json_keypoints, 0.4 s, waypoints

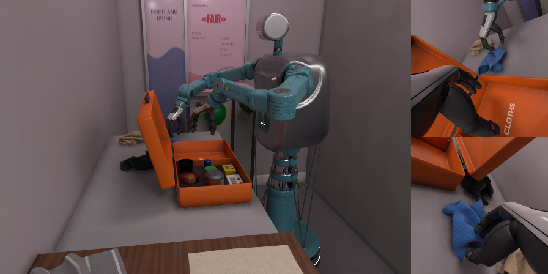R 565 -102 862, 0 0 -100, 74 67 0, 34, tips 15 22 124, 21 71 125, 4 71 125. L 453 167 955, 0 -1 -100, -79 62 -1, 74, tips 15 -2 124, 21 -92 125, 4 -91 125. Base. Camera 620 1407 1340, -13 -94 -31, -99 14 0
{"right": {"points": [564.9, -101.8, 982.3, 544.8, -120.0, 862.3, 585.0, -83.8, 862.3], "thumb": [15.4, 22.2, 124.1], "index": [21.0, 71.4, 125.2], "middle": [4.0, 71.2, 125.1]}, "left": {"points": [453.0, 167.8, 1075.3, 416.3, 196.3, 955.0, 490.6, 138.0, 955.6], "thumb": [14.9, -2.1, 124.2], "index": [21.4, -91.7, 125.4], "middle": [4.0, -91.5, 125.2]}, "base": [0.0, 0.0, 0.000]}

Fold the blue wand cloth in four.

{"right": {"points": [564.8, -99.3, 968.4, 544.9, -117.4, 848.4, 585.3, -81.1, 848.5], "thumb": [15.5, 22.4, 124.2], "index": [21.0, 70.7, 125.2], "middle": [4.0, 71.1, 125.1]}, "left": {"points": [453.1, 167.8, 1075.2, 416.3, 196.3, 954.9, 490.6, 137.9, 955.5], "thumb": [15.0, -2.2, 124.2], "index": [21.4, -92.6, 125.4], "middle": [4.1, -92.0, 125.2]}, "base": [0.0, 0.3, 0.000]}
